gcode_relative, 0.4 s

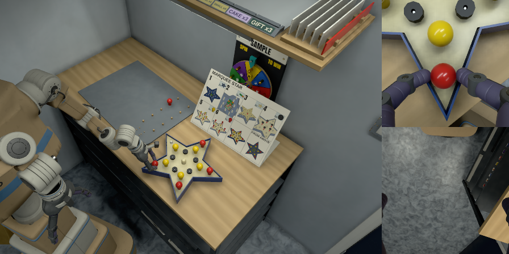R 347 -21 363, 0 0 -100, 0 100 0, 126, tips 0 -74 146, 0 74 147. L 361 383 62, 33 21 -92, 54 -84 0, 27, tips 0 20 144, 0 -24 146. Base. Camera 777 -189 1158, -25 58 -77, 91 41 1

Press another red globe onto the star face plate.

T2 G91 G1 X-2.2 Y18.5 Z22.4 A0.2 B-0.4 C1.5 S32.2
T2 M100 (thumb) 0.0 4.4 1.1
T2 M100 (index) 0.0 -2.8 0.2
